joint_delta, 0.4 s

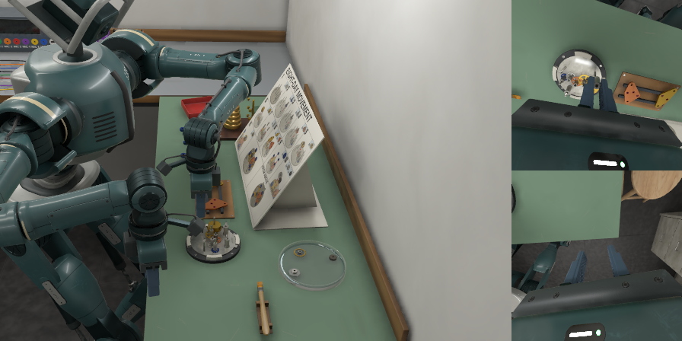R joints 96 75 -86 110 -85 99 1, 400 -369 141, 0 0 -100, 56 -83 0, 40. L joints 96 6 -96 99 95 -83 118, 365 -57 79, 0 0 -100, -43 90 0, 10. Torso joints 332. Base. Camera 808 -1096 935, -24 80 -55, 95 32 5

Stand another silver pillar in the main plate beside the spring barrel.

L493496495488494504491490 B500500500
